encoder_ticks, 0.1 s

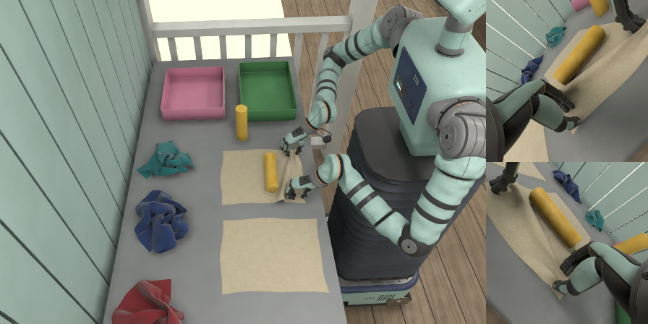R joints 29 39 -65 119 30 -94 102, 363 -104 13, 2 0 -100, 100 9 2, 20, tips 12 18 105, 18 52 105, 4 49 105. L joints 12 24 -46 116 22 -92 76, 366 86 13, 2 0 -100, -99 13 -2, 16, tips 13 -22 104, 18 -49 106, 4 -52 105. Torso joints 308. Base. Camera 558 822 1067, -1 -65 -76, -100 4 -2
2378,2493,1306,3399,2393,979,3213,20,12,18,105,18,52,105,4,49,105,2187,2324,1523,3373,2301,1000,2913,16,13,-22,104,18,-49,106,4,-52,105,308,0,0,2048

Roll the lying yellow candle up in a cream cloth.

2380,2492,1305,3389,2386,989,3210,9,13,25,105,18,47,105,4,44,105,2193,2323,1524,3365,2301,1006,2911,7,13,-27,104,18,-43,106,4,-48,105,307,0,0,2048
